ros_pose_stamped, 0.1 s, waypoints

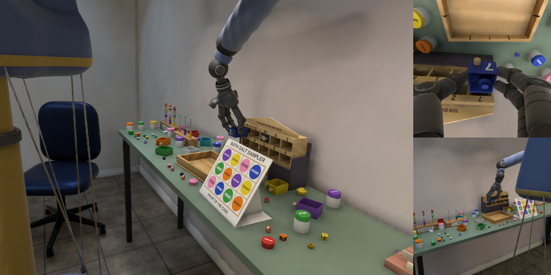R 597 -501 178, 35 -17 -92, 45 89 1, 48, tips 0 -36 176, 15 35 178, -15 34 178. Base. Camera -453 -1041 442, 81 53 -26, 55 -83 4
pose: {position: {x: 0.5972, y: -0.5011, z: 0.1775}, orientation: {x: 0.228, y: 0.953, z: -0.041, w: 0.193}}
gripper: {position: 0.0479}
thumb: {thumb_x: 0.0000, thumb_y: -0.0359, thumb_z: 0.1764}
index: {index_x: 0.0152, index_y: 0.0346, index_z: 0.1778}
middle: {middle_x: -0.0152, middle_y: 0.0344, middle_z: 0.1780}
base: {forward: 0.0000, left: 0.0000, turn_left: 0.000}

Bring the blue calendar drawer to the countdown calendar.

pose: {position: {x: 0.5969, y: -0.5002, z: 0.1758}, orientation: {x: 0.229, y: 0.951, z: -0.038, w: 0.205}}
gripper: {position: 0.0345}
thumb: {thumb_x: 0.0000, thumb_y: -0.0212, thumb_z: 0.1725}
index: {index_x: 0.0152, index_y: 0.0237, index_z: 0.1757}
middle: {middle_x: -0.0152, middle_y: 0.0227, middle_z: 0.1752}
base: {forward: -0.0002, left: -0.0001, turn_left: 0.000}
